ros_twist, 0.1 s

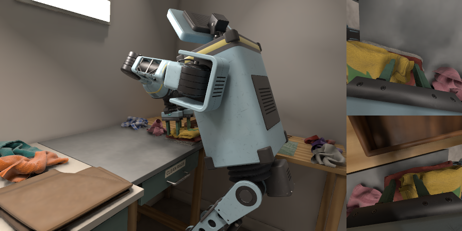R 346 -203 857, -18 -1 -98, -98 -5 18, 46. L 342 -79 858, -17 -1 -98, 98 6 -17, 48. Base. Camera -325 909 1192, 55 -81 -19, -82 -57 7

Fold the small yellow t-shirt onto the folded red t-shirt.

right_twist: {linear: {x: 0.008, y: 0.005, z: -0.004}, angular: {x: -0.06, y: 0.07, z: 0.01}}
right_gripper: {position: 0.052}
left_twist: {linear: {x: 0.000, y: 0.000, z: 0.000}, angular: {x: 0.00, y: 0.00, z: 0.00}}
left_gripper: {position: 0.051}
cmd_vel: {linear: {x: 0.000, y: 0.000}, angular: {z: 0.00}}
